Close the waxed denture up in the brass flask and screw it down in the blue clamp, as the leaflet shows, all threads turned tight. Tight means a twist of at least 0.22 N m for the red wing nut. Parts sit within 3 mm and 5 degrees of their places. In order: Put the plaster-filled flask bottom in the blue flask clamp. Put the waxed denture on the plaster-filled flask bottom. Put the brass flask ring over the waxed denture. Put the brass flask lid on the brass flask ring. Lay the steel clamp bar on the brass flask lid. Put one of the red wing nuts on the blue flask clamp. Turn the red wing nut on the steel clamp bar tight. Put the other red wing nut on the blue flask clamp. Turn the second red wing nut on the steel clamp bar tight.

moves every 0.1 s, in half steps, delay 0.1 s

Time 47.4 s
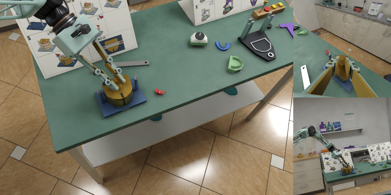C560 R471678368560568458442501419025e388558309

hold
hold
R500502500500500500514
hold
hold
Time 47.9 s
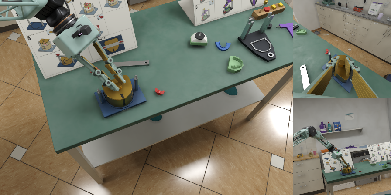C560 R471679368560568457442501419025e388559309

hold
hold
hold
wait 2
R500472500
R500448506500496500507
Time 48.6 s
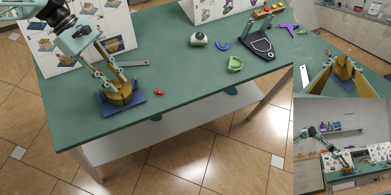C560 R471679368560568457442501419039e388559309

R504444538500480500500
R510470576500462500500
R515504607500446500500
R516526621500436500500
R516540631502430500500
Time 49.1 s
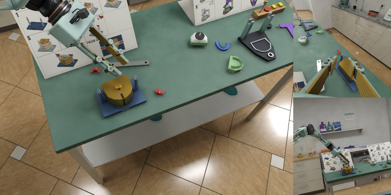C560 R474671384569568475466500406046e385553308

R514546625504432500500
R511560594504448500500
R507574556506466500500
R503572526506480500500
R502550510
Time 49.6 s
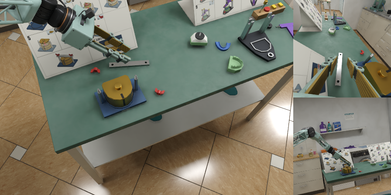C560 R476686407573568503506498400046e385561311

R498526502
hold
R500502500
hold
hold
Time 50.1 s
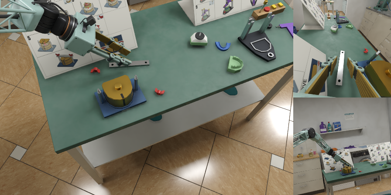C560 R476691407573568507509500400046e386563311

hold
R504514502
R510528502
R512532501
R510524502
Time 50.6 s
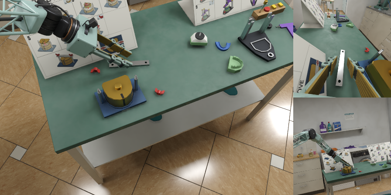C560 R478695407573568507509500400046e387566312

R506518502
R506520502
hold
hold
R500498500
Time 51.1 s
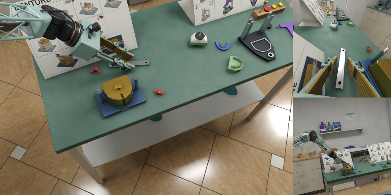C560 R479699408573568507509500400046e388570312

R500500500500500500467
hold
R500500500
hold
hold
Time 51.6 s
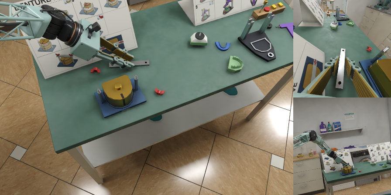C560 R479699408573568507509500400024e388570312

hold
hold
hold
R500476500
R500448500
R498414492
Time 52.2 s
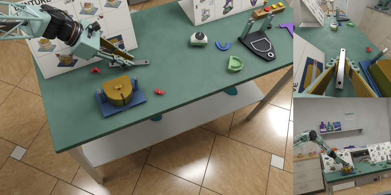C560 R479696408573568507510500400023e388569312

R495404480500498502500
R492410458498492500500
R489424436498486500500
R486440419498482502500
R483448403496480502500
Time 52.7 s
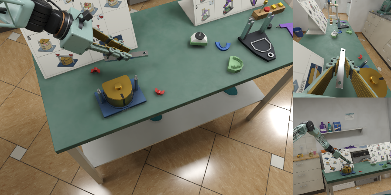C560 R477677401573567513516501401023e387544304

R483452393496480502500
R480454387496480502500
R483462393494482504500
R486478411494484504500
R491498436494490502500
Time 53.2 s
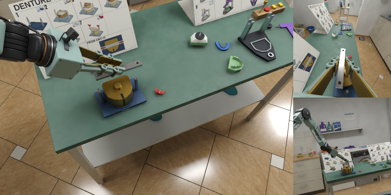C560 R472664372568567530539501408023e388513286

R496518466
R500526490
R502520502
hold
hold
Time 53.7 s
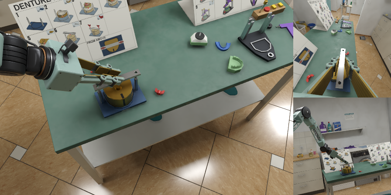C560 R471668366567568530541500409023e390510283

hold
hold
R498508500500498500500
R498518500
R500522498
R500518498
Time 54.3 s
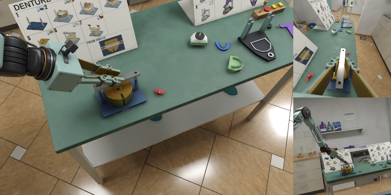C560 R471670366566568530542500409023e391511284

R500516498
R500516500
R500516500
R500512500
R498508500
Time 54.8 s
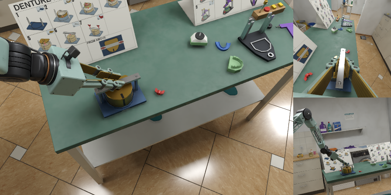C560 R471675366566568530542500409023e392515286

hold
hold
hold
R500502500500500500514
hold
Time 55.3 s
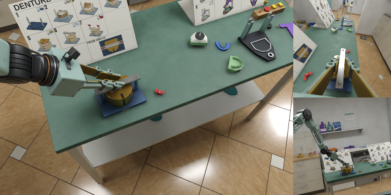C560 R471676366567568531542500409023e392516286

hold
hold
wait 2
R500478500498498500525
R496458504496496500500
R492460506488496501500
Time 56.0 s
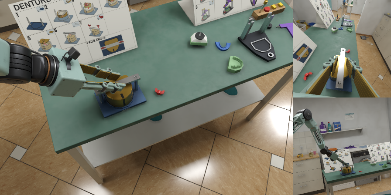C560 R471675366566568531542499409037e392515286

R487482513478494503500
R485502517472492507500
R483500519474490509500
R481500519477488513500
R481502519479486515500
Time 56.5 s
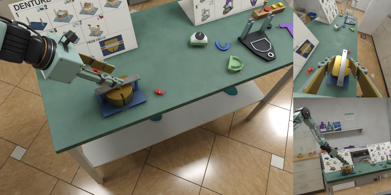C560 R468670369562575523548486414062e389512285

R483500517483484517500
R483502517487484519500
R483502517489482521500
R481502519491480522500
R481500519495476522500
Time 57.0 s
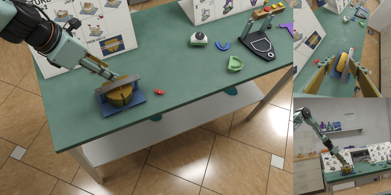C560 R464670373550585518560481422062e390512284

R481500517497476522500
R483502517501474522500
R483502519503474522500
R483502517507474520500
R483500517509474518500
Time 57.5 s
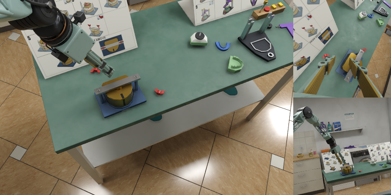C560 R458670379529593523578491439062e396512281

R483502517511472515500
R481500517513472515500
R483502517515474513500
R483500517514474509500
R481502517516476507500
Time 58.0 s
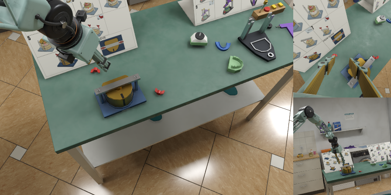C560 R453670384512593535591504458062e402511278

R481500517516476503500
R485500515516478501500
R483502517516478499500
R485504517516480495500
R485510515516480493500
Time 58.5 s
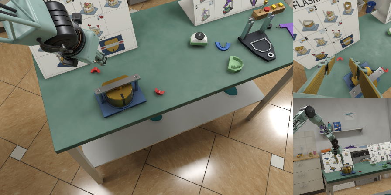C560 R449670388503589546597509476062e405512277

R485516513514482491500
R491524510511484489500
R492530508509484488500
R494552506506488490500
R498574504502492496500
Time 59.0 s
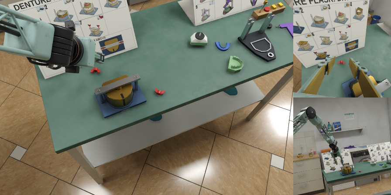C560 R445675392502582556600502494062e406515278

R498578502
R502558500
R500528500
R500510500
hold
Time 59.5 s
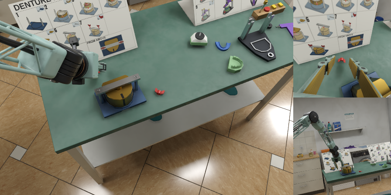C560 R445690392501582557600500497062e409525284

hold
hold
R500514504
R500528508
R498534510
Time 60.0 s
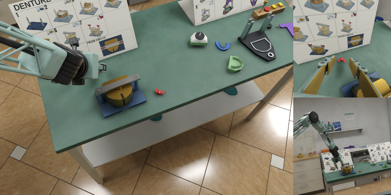C560 R445690392501582557600500497062e409526284

R498524508
R500516504
R502518504
hold
R500502502
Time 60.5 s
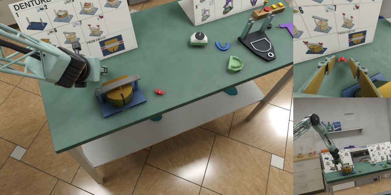C560 R445698394501582557600500497062e410531287

hold
R500500500502500500466
hold
hold
hold
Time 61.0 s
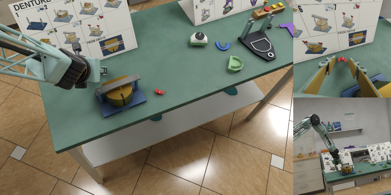C560 R445698394501582558600500497058e411532287

hold
hold
hold
hold
R500480500498500498500
R500460500498498498500
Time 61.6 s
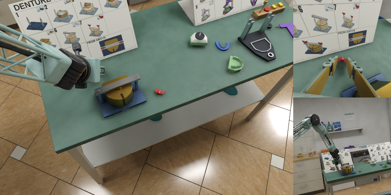C560 R445698394501582558600500497038e411532287

R498458496494496500500
R498478492490492500500
R502492492488490501500
R502490490488488501500
R501490488486486501500
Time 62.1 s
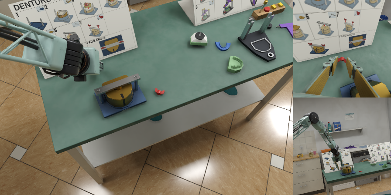C560 R445691393499585553600499503038e409526285

R501492488484486499500
R501492486482484499500
R501488486480482497500
R501486482476478495500
R501484478472474493500
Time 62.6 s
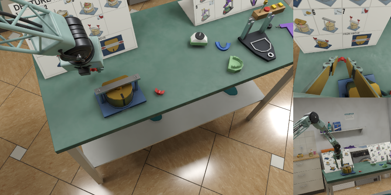C560 R445688389493592539598500518038e410526284

R503482474465468490500
R505478470459464486500
R506472464455458480500
R506466460451450472500
R506464456448446466500
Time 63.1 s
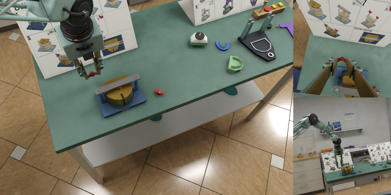C560 R447682382497600508588499548038e406529288

R506462456448446459500
R506464456452446454500
R504464458457446450500
R504464460463448448500
R502464462467448448500
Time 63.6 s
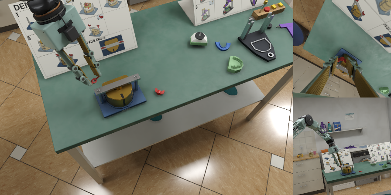C560 R449672370535591479555498583038e389529296

R502466466473452447500
R502468468480456451500
R501476470484460455500
R499486472488466461500
R497506480493474472500
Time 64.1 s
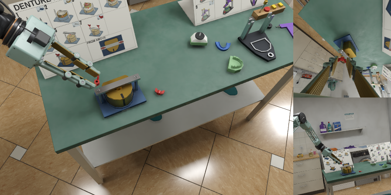C560 R451664362575565488518498598038e371521297

R499528488495488484500
R498532496
R498522500
hold
hold
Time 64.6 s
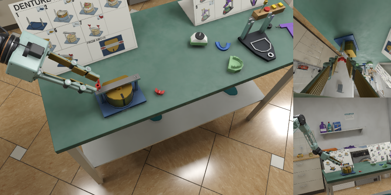C560 R451668360582556492510499599038e367525300

hold
hold
hold
R498508498498500502500
R498514498498500504500
R498516500498500504500
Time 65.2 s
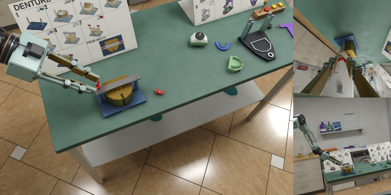C560 R451669360582557492510500600038e367524299

R500514500
R500512500
R500510500
R500506502498510500500
R500504504498522502500
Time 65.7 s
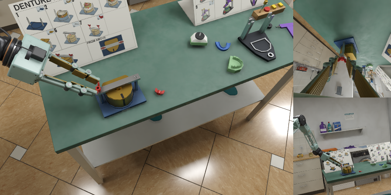C560 R450672360581558493509500600038e368526300

R502504506500532500500
R502504506502534498500
R504504504504532496500
R502504502504524496500
R502504500504510496500
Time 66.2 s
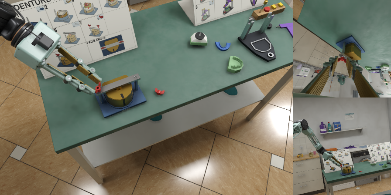C560 R451672362575559469536503593038e370540307

hold
hold
R500504498504502500518
hold
hold
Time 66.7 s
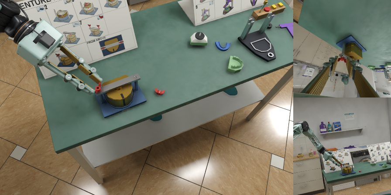C560 R451672362573558464543502590038e371543308

hold
hold
hold
hold
hold
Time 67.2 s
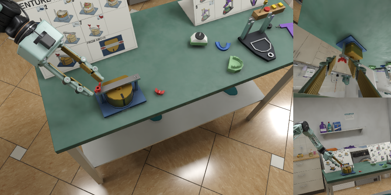C560 R451673362573558464544501590056e371543308

R498498500504500510500
R498498502511500519500
R498496500518500531500
R498498500520500541500
R496496502524500549500
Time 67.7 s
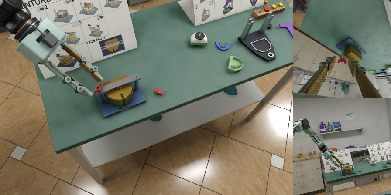C560 R450673362564571469543500590056e374536304

R496494502527502555500
R494494504527502557500
R496494504529500557500
R496494504529500553500
R498494502527500551460
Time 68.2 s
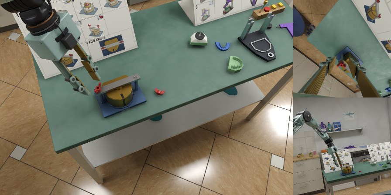C560 R449672363532593484543500590056e388519290

R498494504522500545460
R500496502518500535460
R500496502511502521500
hold
R500500502502500504460
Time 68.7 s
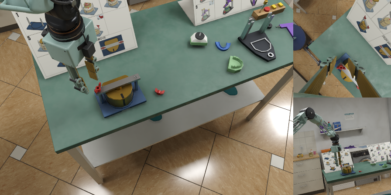C560 R449670363501600500544500590046e402515281

R502500504500498502461
R519500519
R534502532500500500500
R549504516
R558502489
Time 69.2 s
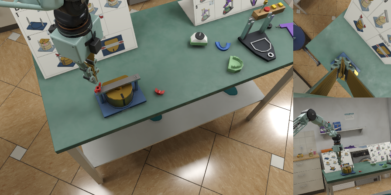C560 R453671368500600500543500590000e405518282

R563498473
R556500467
R528502457
R495500446
R473498441
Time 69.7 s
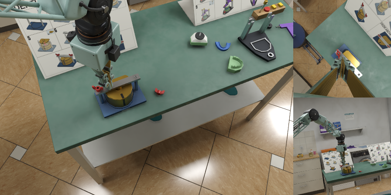C560 R465671360499600501544500590000e413520278

R463498446
R453500476
R444500511
R439500531
R442500533
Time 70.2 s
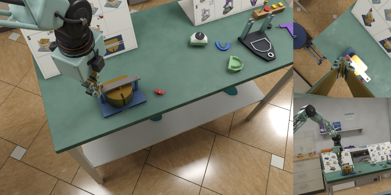C560 R454671353500600501544499590000e408510274

R472500543
R503502554
R527502561
R537502554
R547502524
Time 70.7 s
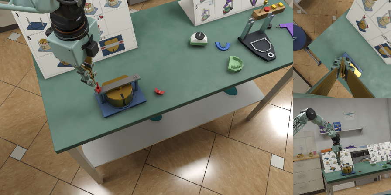C560 R451671365500600499544501590000e404516281

R558502489
R563500471
R558500467
R528502457
R497500446
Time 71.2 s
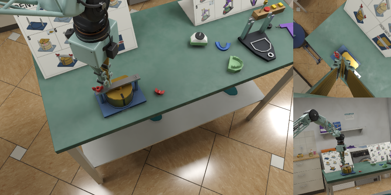C560 R465671362500600500544500590000e412521280

R473498439
R463498448
R455500476
R450500510
R463500520
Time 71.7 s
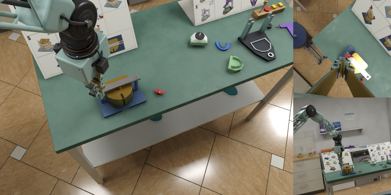C560 R457671352501600502544498590000e409511273

R483500511
hold
hold
R477502511
R459502524500502502500
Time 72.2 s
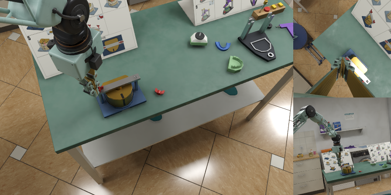C560 R453671354500600500544500590000e406511275

R470502542
R503500554
R527502561
R537502554
R547502522
